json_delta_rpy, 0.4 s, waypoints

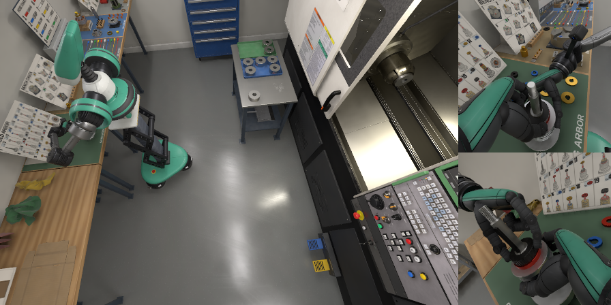R 395 -11 77, -31 88 -37, 94 33 0, 70, tips 15 6 124, 20 90 126, 4 91 126, -12 91 122, -27 88 110. L 398 -15 124, -38 -31 -87, -65 76 1, 28, tips 16 -17 124, 16 -76 125, 7 -44 64, -9 -41 57, -21 -41 52. Base. Camera -684 943 1361, -4 -43 -90, -99 13 -2

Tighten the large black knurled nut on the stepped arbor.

{"right": {"position": {"x": 1.0, "y": -0.4, "z": 0.4}, "rotation": {"roll": -0.1, "pitch": 0.3, "yaw": 0.1}, "grip": 0.57, "thumb": {"thumb_x": 2.4, "thumb_y": 17.6, "thumb_z": -0.9}, "index": {"index_x": -0.3, "index_y": -7.2, "index_z": 0.3}, "middle": {"middle_x": 0.0, "middle_y": -3.7, "middle_z": -0.4}, "ring": {"ring_x": 0.4, "ring_y": -3.2, "ring_z": 0.1}, "little": {"little_x": 0.0, "little_y": 2.1, "little_z": -0.8}}, "left": {"position": {"x": -2.2, "y": -1.7, "z": -1.2}, "rotation": {"roll": -0.6, "pitch": 0.5, "yaw": -41.0}, "grip": 0.14, "thumb": {"thumb_x": -0.2, "thumb_y": -16.8, "thumb_z": -3.0}, "index": {"index_x": 1.7, "index_y": 18.7, "index_z": -3.8}, "middle": {"middle_x": 0.0, "middle_y": -0.5, "middle_z": -1.0}, "ring": {"ring_x": -0.5, "ring_y": -0.5, "ring_z": -0.6}, "little": {"little_x": 0.1, "little_y": -0.5, "little_z": -0.5}}, "base": {"forward": 0.1, "left": 0.0, "turn_left": 0.0}}
